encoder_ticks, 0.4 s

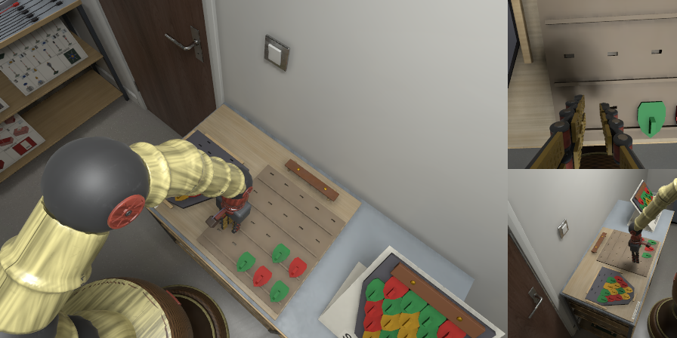R joints 0 13 37 104 1 33 -1, 471 6 87, -12 1 -99, 0 -100 -1, 20. Torso joints 254. Base. Camera 284 -223 1042, 36 29 -89, 65 -76 2
2044,2194,2469,3228,2059,2423,2041,20,254,0,0,2048

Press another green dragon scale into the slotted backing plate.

2164,2159,2490,3279,2019,2388,1956,20,254,0,0,2048
